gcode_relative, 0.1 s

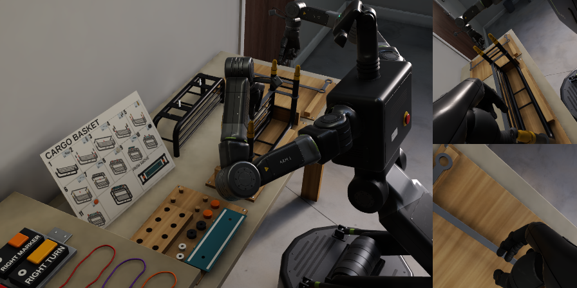R 575 -428 102, -9 77 -63, 7 -62 -78, 19, tips 15 30 124, 24 64 126, 6 64 125, -10 41 66, -21 39 59. L 326 225 291, 0 0 -100, -20 98 0, 15, tips 16 -26 125, 15 -69 126, 7 -44 74, -10 -40 66, -22 -39 60. Base. Camera -332 1403 1180, 45 -66 -60, -83 -56 0

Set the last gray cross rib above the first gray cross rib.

T1 G91 G1 X-0.1 Y0.5 Z-0.8 A0.0 B0.0 C0.0 S16.3
T1 M100 (thumb) -0.1 1.6 -0.1
T1 M100 (index) 0.0 -2.9 -1.0
T1 M100 (middle) 0.0 -2.0 0.0
T2 G91 G1 X0.1 Y0.3 Z1.1 A0.0 B0.0 C0.0 S15.8
